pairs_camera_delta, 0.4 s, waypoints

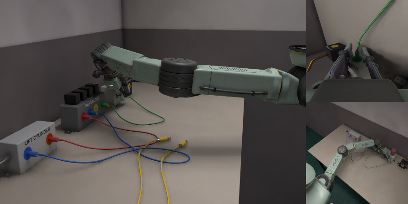R -122 -34 1316, 18 52 83, -20 85 -49, 26. Base. Camera 380, 0 -96 -28

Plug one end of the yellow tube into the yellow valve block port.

position x=+17 y=-24 z=-40 rotation rx=-1.0 ry=+4.7 rz=+6.4 | base forward=+0 left=+0 turn_left=+0.0
